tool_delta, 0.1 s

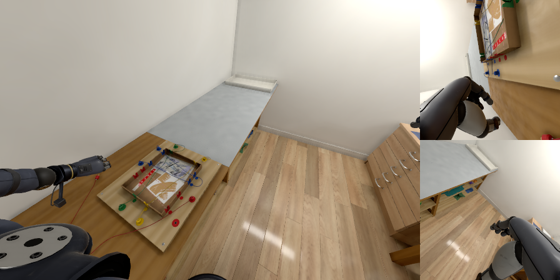R 430 164 195, 0 100 0, 34 0 94, 96, tips 15 -12 123, 21 106 124, 4 106 125, -13 107 122, -28 104 102. L -523 540 442, -28 64 71, -94 -3 -35, 14, tips 15 -26 125, 15 -67 126, 7 -43 74, -10 -41 66, -22 -40 59. Base. Head 20 40. Camera 1443, 0 64 77, 100 0 0

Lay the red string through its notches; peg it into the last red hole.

R500500500 L511544516511492508499t500500500i500500500m500500500r500500500l501500499 B500500500
